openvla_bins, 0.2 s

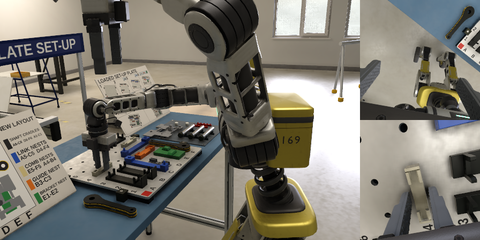R -270 158 1136, 4 95 31, 89 11 -43, 26. L -139 -113 646, 4 95 31, 6 -32 95, 110. Base. Camera 1403, -4 -95 -31

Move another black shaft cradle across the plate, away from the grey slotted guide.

137 110 120 127 99 119 60 128 128 128 128 128 128 255 128 128 128
